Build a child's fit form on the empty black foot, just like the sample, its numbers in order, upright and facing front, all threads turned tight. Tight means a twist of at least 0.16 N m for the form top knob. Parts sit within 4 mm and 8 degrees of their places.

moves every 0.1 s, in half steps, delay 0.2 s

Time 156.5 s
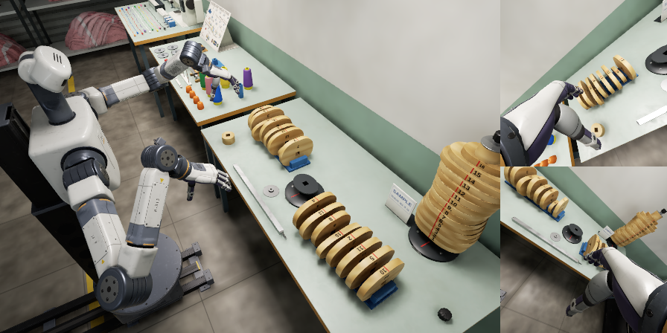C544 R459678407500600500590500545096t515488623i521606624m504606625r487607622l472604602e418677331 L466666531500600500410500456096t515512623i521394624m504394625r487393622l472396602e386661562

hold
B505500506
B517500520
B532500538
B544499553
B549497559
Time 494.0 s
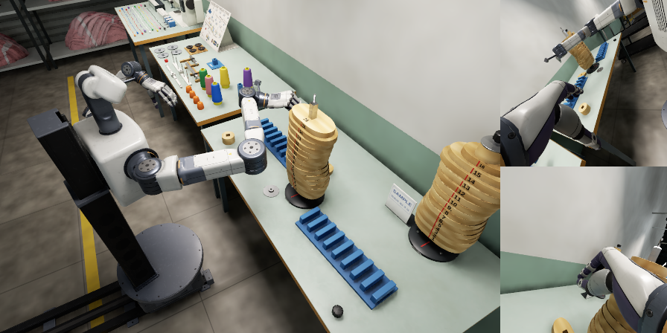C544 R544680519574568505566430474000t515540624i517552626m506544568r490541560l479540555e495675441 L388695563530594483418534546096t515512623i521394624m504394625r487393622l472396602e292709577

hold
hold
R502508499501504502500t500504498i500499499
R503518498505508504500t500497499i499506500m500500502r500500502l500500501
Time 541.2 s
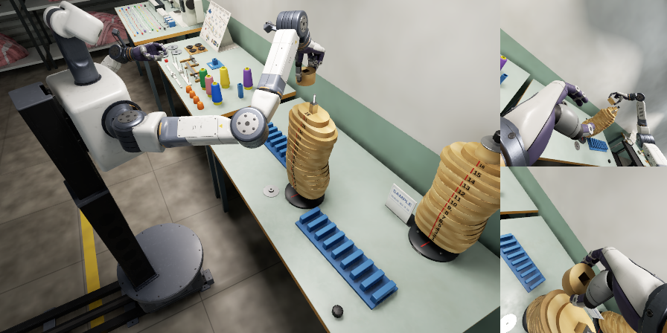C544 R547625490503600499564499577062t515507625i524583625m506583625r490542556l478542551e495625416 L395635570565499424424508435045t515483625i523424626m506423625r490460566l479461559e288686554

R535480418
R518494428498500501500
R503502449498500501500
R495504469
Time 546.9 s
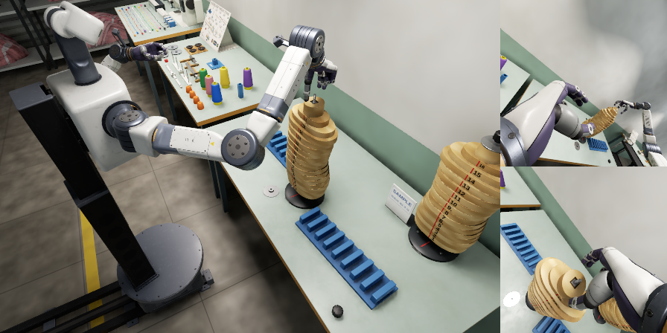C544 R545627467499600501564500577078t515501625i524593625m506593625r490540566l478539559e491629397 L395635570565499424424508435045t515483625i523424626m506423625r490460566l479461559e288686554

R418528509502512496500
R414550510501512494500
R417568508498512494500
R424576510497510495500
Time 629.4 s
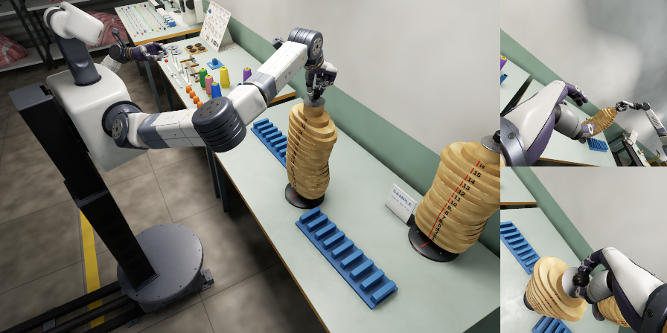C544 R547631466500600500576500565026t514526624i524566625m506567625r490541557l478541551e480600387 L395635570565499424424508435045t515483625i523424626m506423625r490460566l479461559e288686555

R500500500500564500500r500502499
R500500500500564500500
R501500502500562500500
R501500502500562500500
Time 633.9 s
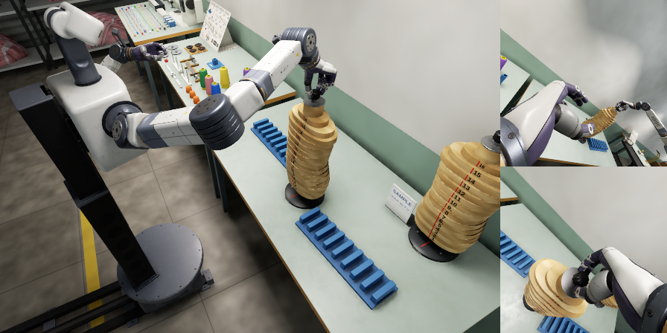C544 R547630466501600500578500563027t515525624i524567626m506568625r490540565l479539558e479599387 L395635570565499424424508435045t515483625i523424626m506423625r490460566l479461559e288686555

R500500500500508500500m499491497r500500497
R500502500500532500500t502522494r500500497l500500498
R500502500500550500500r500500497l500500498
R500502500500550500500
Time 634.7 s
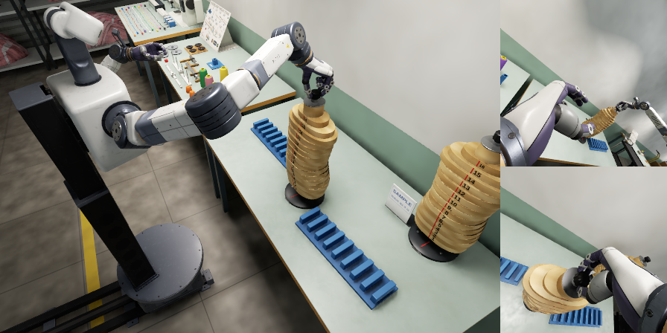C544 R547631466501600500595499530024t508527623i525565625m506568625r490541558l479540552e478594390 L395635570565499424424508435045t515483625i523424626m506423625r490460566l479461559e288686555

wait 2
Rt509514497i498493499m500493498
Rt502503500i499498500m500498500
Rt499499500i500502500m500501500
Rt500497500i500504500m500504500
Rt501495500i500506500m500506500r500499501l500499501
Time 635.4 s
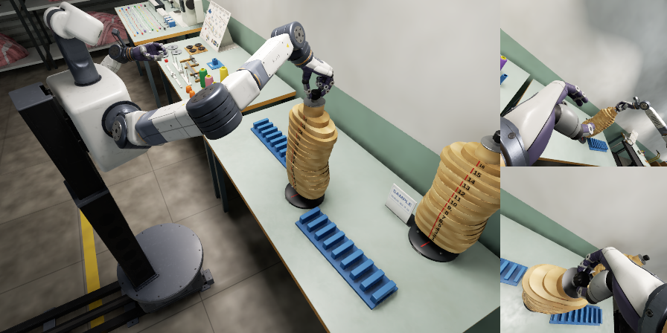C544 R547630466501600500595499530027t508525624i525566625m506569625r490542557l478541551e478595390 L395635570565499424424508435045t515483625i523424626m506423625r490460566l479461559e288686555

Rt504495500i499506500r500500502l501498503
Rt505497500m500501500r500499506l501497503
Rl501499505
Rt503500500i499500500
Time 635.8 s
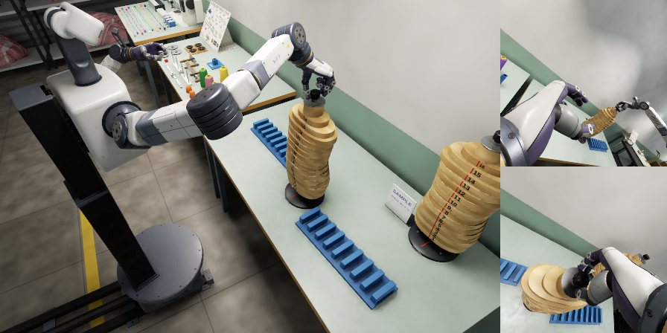C544 R548631466501600500596499529039t512520624i525573625m506574625r490541560l479539554e478595390 L395635570565499424424508435045t515483625i523424626m506423625r490460566l479461559e288686555

Rr500500502l500500502
R500496500500494500500r500500502l500500502
R500484500500476500500r500500502
R499474498500458500500r500500502
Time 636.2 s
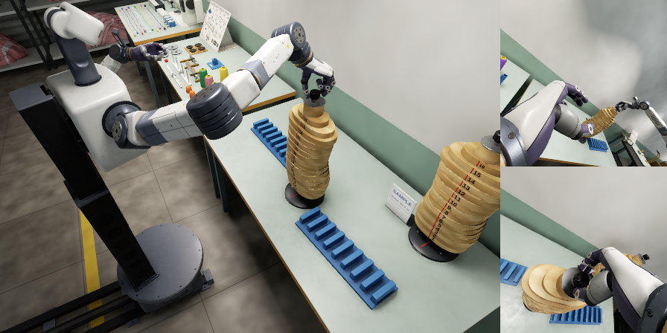C544 R547631466501600500595499531038t515520624i524573625m506573625r490540564l478539558e478595390 L395635570565499424424508435045t515483625i523424626m506423625r490460566l479461559e288686555

R499470498500450500500l500500501
R500474500500454500500
R500486500500474500500
hold
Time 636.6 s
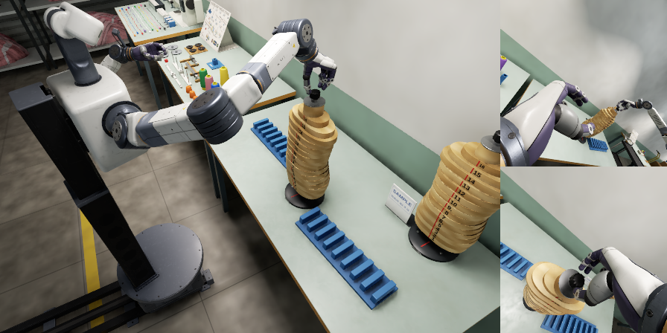C544 R547625466501600500580499560038t515520624i524573625m506573625r490540566l478539559e478597388 L395635569565499424424508435045t515483625i523424626m506423625r490460566l479461559e288686555

R500500500500498500500l501500500
hold
hold
hold
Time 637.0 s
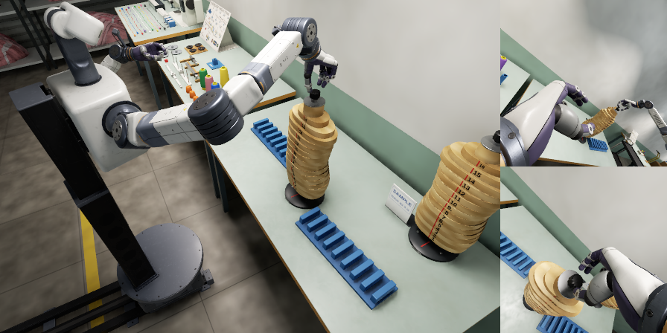C544 R547624466501600500577500563038t515520624i524573625m506573625r490540566l479539559e479597388 L395635570565499424424508435045t515483625i523424626m506423625r490460566l479461559e288686555

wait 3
R499510498500510500500t500501500
R499522498500520500500t501505500i500498500m500498500r500500499l500500499
R498530501500522500500t501502500i500499500m500499500r500499500l500501500
R501528502500522500500t501506499i500497499m500497499r500500499l500501499
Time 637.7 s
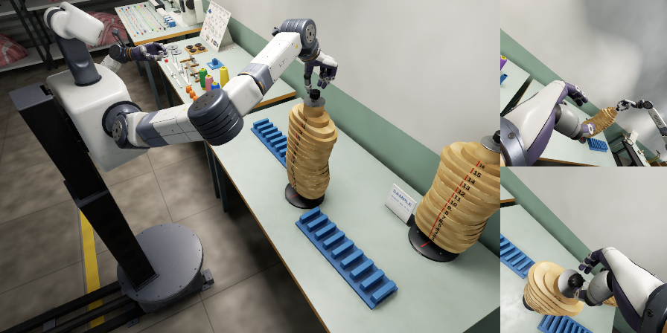C544 R547626466501600500582499557036t515522624i524573625m506573625r490540566l479539559e478597387 L395635570565499424424508435045t515483625i523424626m506423625r490460566l479461559e288686555

R500518500500514500500t500498500i500501500m500501500r500500501l500500501
Rm500501501
R500500500i500501501m500501501
hold
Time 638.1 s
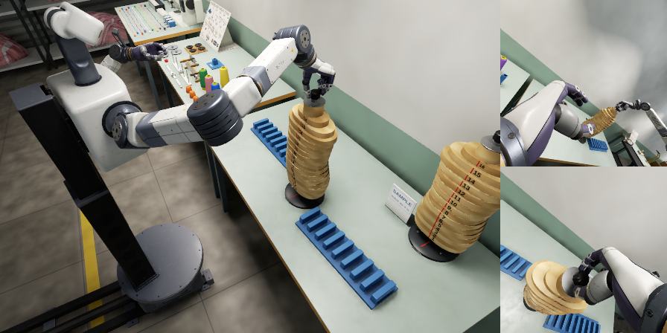C544 R547631466501600500587499549035t515523624i524572625m506572625r490540566l478539560e478597387 L395635570565499424424508435045t515483625i523424626m506423625r490460566l479461559e288686555

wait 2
Rt500509501i500494500m500495500
hold
Rt500505500i500494500m500494500
Rt500505499i500497499m500497499
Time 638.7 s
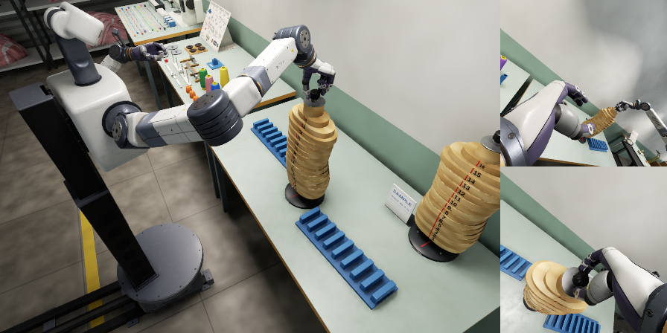C544 R547630466501600500587499549029t515525625i524569626m506570626r490540566l478539560e478597387 L395635570565499424424508435045t515483625i523424626m506423625r490460566l479461559e288686555

Rt501513496i499493498m500494497r500500498l501500498
Rt502522493i499490497m500492496r500500497
Rt502523492i498489497m500490496r500500497l501500497
Ri498488497r500500497
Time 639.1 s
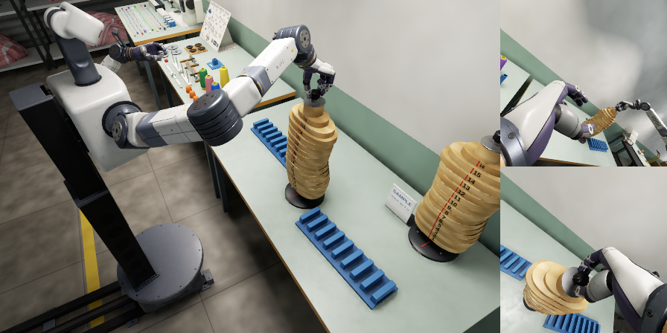C544 R547630466501600500587500549026t515527625i524568626m506568625r490540565l479539558e478597387 L395635570565499424424508435045t515483625i523424626m506423625r490460566l479461559e288686555

R500500500500516500500t502522493m500489496r500500497l501500497
R500500500500542500500r500500497
R500500500500552500500r500500497l500500498
R500502500500546500500t505522493r500501497l500500498e500478524
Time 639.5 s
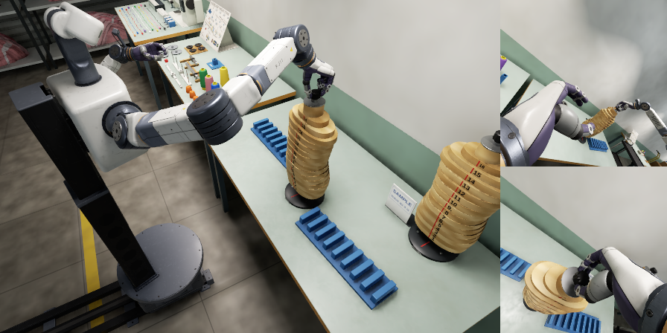C544 R547630466500600500593499536026t513527624i524567626m507568625r490540561l479539555e478595389 L395635569565499424424508435045t515483625i523424626m506423625r490460566l479461559e288686555

R502502499500532500500t509522493l500500498
R502502496498516501500
R502500496498506501500t514522494m498487496r500501498l500501499
hold
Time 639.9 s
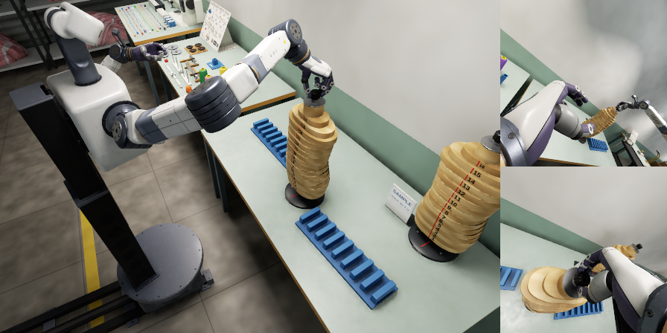C544 R547631466501600500599499513025t508528624i525566625m507569625r490541558l479539553e478591392 L395635570565499424424508435045t515483625i523424626m506423625r490460566l479461559e288686555

Rt514523493l500501499
Rt514523493m499489496r499501499l500501499
R500502497
Rt507512497i498495498m500494498
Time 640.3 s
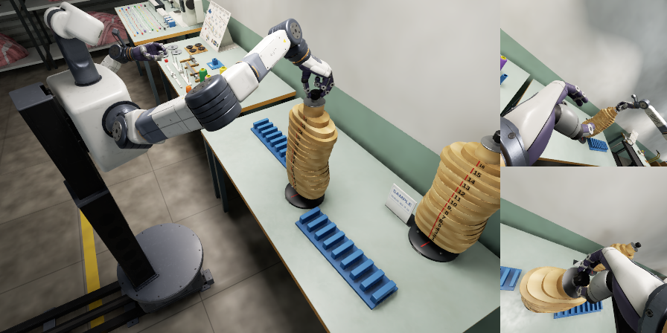C544 R547630466501600500599499513025t511527624i525566625m506568625r490542557l478541551e478591393 L395635570565499424424508435045t515483625i523424626m506423625r490460566l479461559e288686555

Rt499500500i500499500m501500500r501499500l500499501
Rt499498500i500502500m500502500
Rt500496500i500504500m500504500
Rt502494500i499507500m500507500r500499502l501500502
Rt504495500m500503500r500500504l501499503
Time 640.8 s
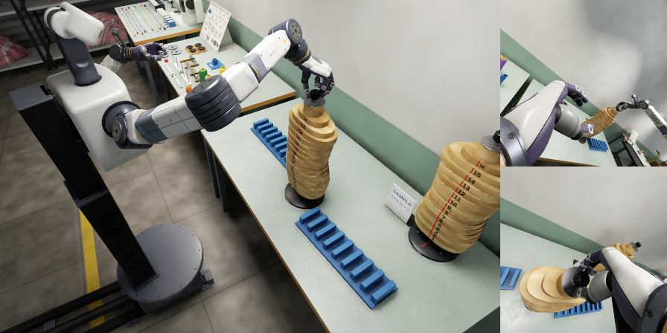C544 R547631466500600500599500512031t510524624i525569626m506571625r491541557l478540552e478591392 L395635570565499424424508435045t515483625i523424626m506423625r490460566l479461559e288686555

Rt504498500i499503500r500499503
Rr499500506
Ri500499500l500500502
hold
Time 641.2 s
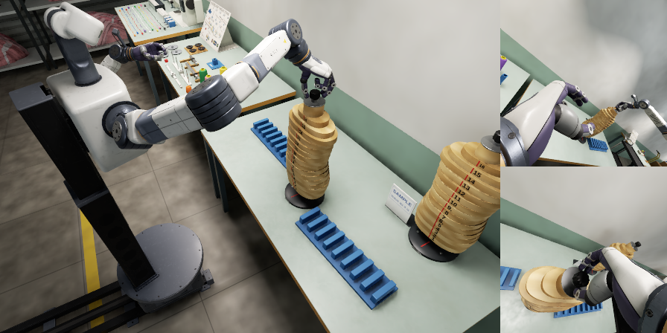C544 R547631466500600500599500512039t514520624i524574626m506574625r490540561l479539555e478591393 L395635570565499424424508435045t515483625i523424626m506423625r490460566l479461559e288686555

R500492500500484500500t501500500r500500502l500500502
R500482500500456500500l500500502
R500472500500434500500r500500501
R499470498500424500500l501500502
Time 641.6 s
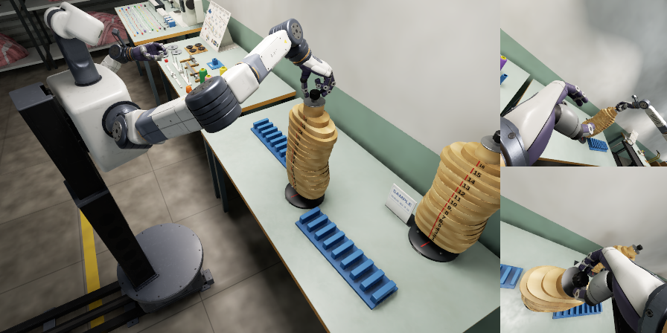C544 R547629466500600499596500527039t515520624i524573626m506574625r490540565l478539558e478593391 L395635570565499424424508435045t515483625i523424626m506423625r490460566l479461559e288686555

R500476500502440499500
R500488500502470499500
R500498500
hold
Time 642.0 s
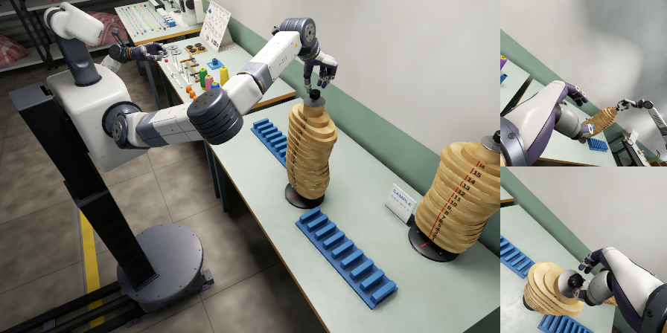C544 R547624466501600500578499563039t515520624i524573626m506574625r490540566l479539559e478597388 L395635569565499424424508435045t515483625i523424626m506423625r490460566l479461559e288686555

hold
hold
R500512500500514500500t500503500i499498500m500498500
R500524500500528500500t501507499i499496499m500496499r500500498l500500498
R500530500500534500500t500501500i500500499m500499500r500500501l500500501
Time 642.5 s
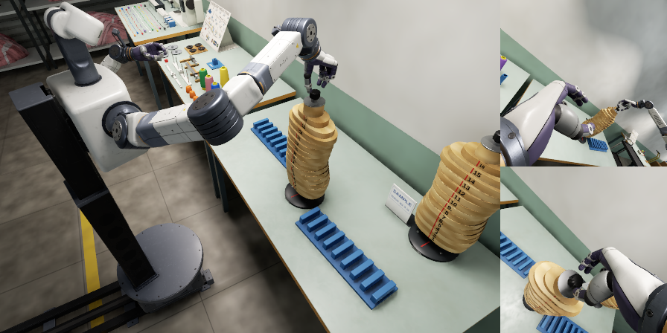C544 R547624466501600500578499562038t515520624i524573626m506574625r490540566l479539559e478597388 L395635569565499424424508435045t515483625i523424626m506423625r490460566l479461559e288686555

R500530500500532500500i500501500r500500501l500500501
R501518502500520500500r500500501
R501506502
hold
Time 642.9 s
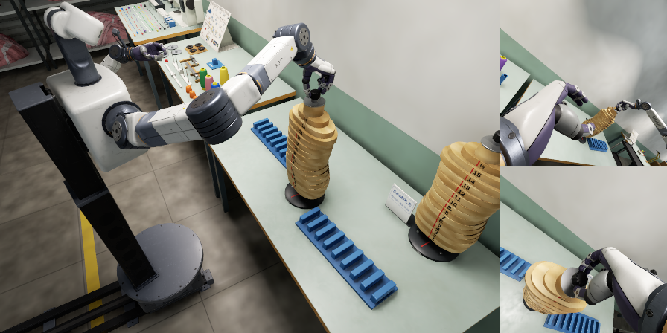C544 R547631466500600500590500543035t515522624i523572625m506572625r490540566l479539560e478596388 L395635570565499424424508435045t515483625i523424626m506423625r490460566l479461559e288686555

hold
Rt500506500i500494500m500494500
Rt500503500i500499500m500499500
Rt501512498i500495499m500494498r500500498l500500498
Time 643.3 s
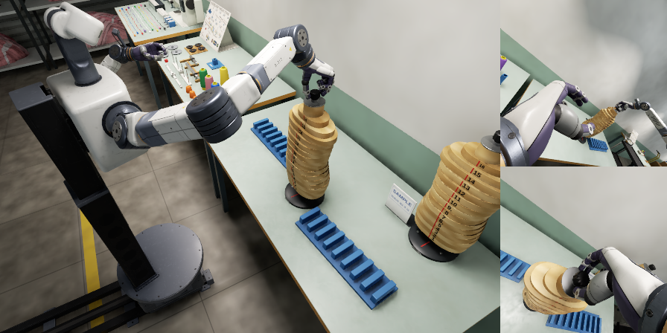C544 R547631466501600500591499542033t515523624i523570625m506571625r490540566l479539560e478596388 L395635570565499424424508435045t515483625i523424626m506423625r490460566l479461559e288686555

Rt502522493i499490497m500490496r500500497l501500497
Rt503528490i499486496m499486495r500500497
R500500500r500500497l501501497
Rt502527491i498486496m500486495r500500497
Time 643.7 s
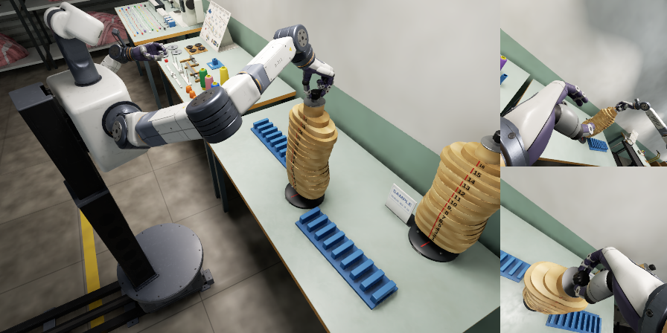C544 R547631466500600500591500542026t516527624i524568625m506568625r490540564l479539557e478596388 L395635569565499424424508435045t515483625i523424626m506423625r490460566l479461559e288686555

Rr500500497l500500498
R500500500500504500500r500500497l500500498
R500500500500526500500t502527490l500501498e503492510
R500500500500548500500r500501497l500501498
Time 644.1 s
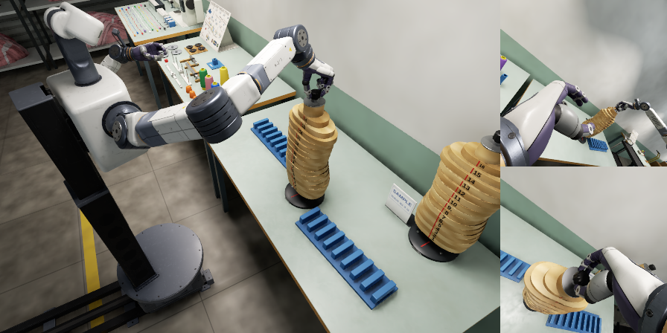C544 R547631466501600500591499541025t515527624i524568625m506568625r490540560l479540554e478596388 L395635570565499424424508435045t515483625i523424626m506423625r490460566l479461559e288686555

R501500502500550500500
R500500500498540501500t507527490l500501498
R500500497498522501500t511527490r500501499
R502500496500508500500
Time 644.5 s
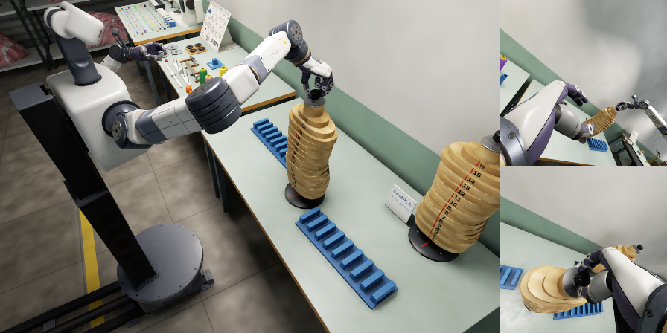C544 R547631466500600500600500510025t508528623i524566625m507569625r490541557l478541552e478591393 L395635570565499424424508435045t515483625i523424626m506423625r490460566l479461559e288686555

Rt514527490i497489497m498484494r499501499
hold
Rt516528490r500501499
hold
Rt513521494i498491498m499488496
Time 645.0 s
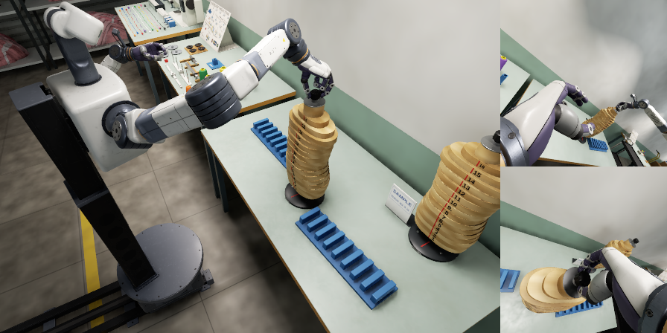C544 R547631466501600500600499507025t509528623i524566625m506569625r490543556l478542551e478591393 L395635570565499424424508435045t515483625i523424626m506423625r490460566l479461559e288686555

Rt504507499i499497499m500496499
Rt499499500i500501500m500501500r499499500
Rt500497500i500503500m500503500
Rt500496500i500505500m500505500
hold
Rt501496500i500501500m500501500r500500502l500499501
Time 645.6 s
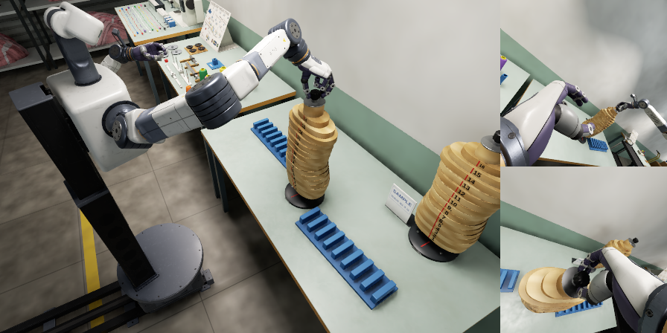C544 R547631466500600500600500506032t508524624i525569625m506572625r489542556l478541551e478590394 L395635570565499424424508435045t515483625i523424626m506423625r490460566l479461559e288686555

Rt504498500i499500500m500499500r500500504
Rt505499500i499500500r500501505l501498505
Rt505500501i499501500r501499505l501499504
R500500500500498500500r500500504
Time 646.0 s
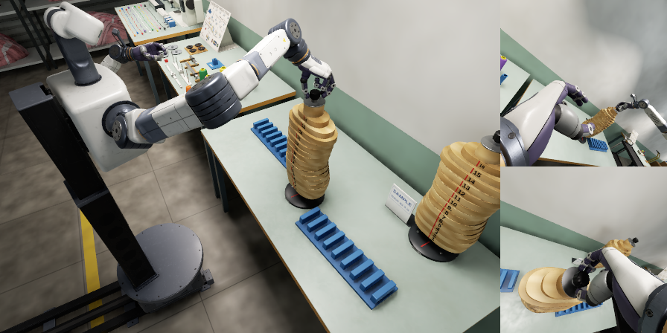C544 R547631466500600500600500506036t511521624i524571625m506573625r489542560l478540553e478590394 L395635570565499424424508435045t515483625i523424626m506423625r490460566l479461559e288686555

R500500500500480500500r500500502l500501503
R500500500500462500500r500500502
R499500498500454500500t501500500l500500502
R499500498500454500500
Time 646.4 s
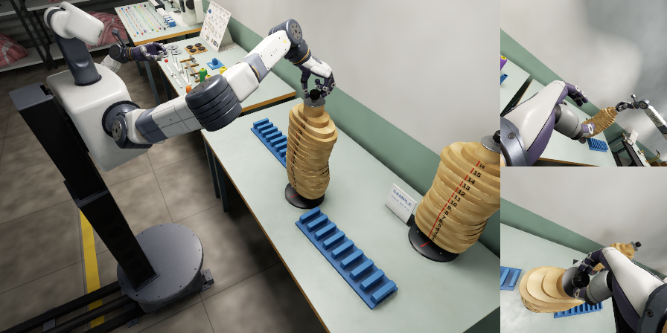C544 R547631466500600500598500520036t514521625i524572625m506572625r490541564l478540557e478593391 L395635570565499424424508435045t515483625i523424626m506423625r490460566l479461559e288686555

R500500500500470500500r500499501l500500501
Rl501500501
Rr500499501
hold
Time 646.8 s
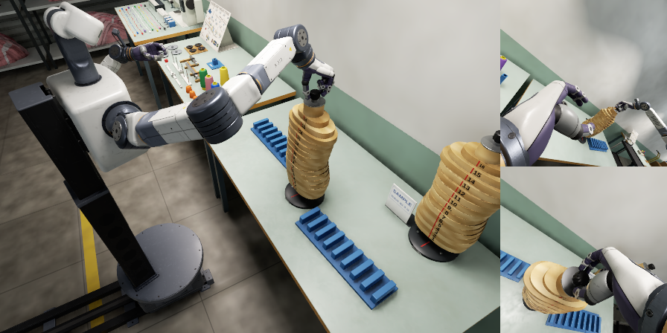C544 R547631466501600500591500542036t515521625i524572625m506572625r490540565l478540559e478596388 L395635569565499424424508435045t515483625i523424626m506423625r490460566l479461559e288686555

Rl500499501
hold
Rt500495500i500505500m500505500
hold
hold
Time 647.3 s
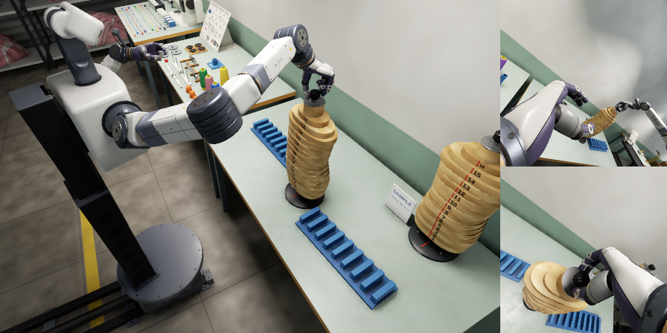C544 R547631466501600500591500541037t515521625i524572625m506573625r490540566l479539560e478596388 L395635569565499424424508435045t515483625i523424626m506423625r490460566l479461559e288686555

hold
R500498500
R500490500
R500478500
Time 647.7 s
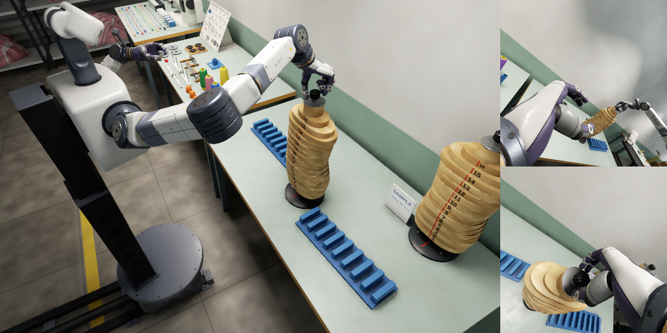C544 R547631466501600500591500541046t515516625i524577625m506577625r490540566l479539560e478596388 L395635570565499424424508435045t515483625i523424626m506423625r490460566l479461559e288686555

R500472500
R499468498
R493462490
R483460480
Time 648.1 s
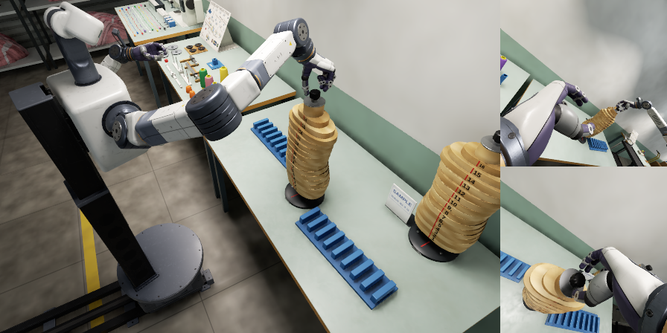C544 R547625466501600500591500541046t515516625i524577625m506577625r490540566l479539560e478594389 L395635570565499424424508435045t515483625i523424626m506423625r490460566l479461559e288686555

R466464456
R450474433
R440486420
R437496415e482574430
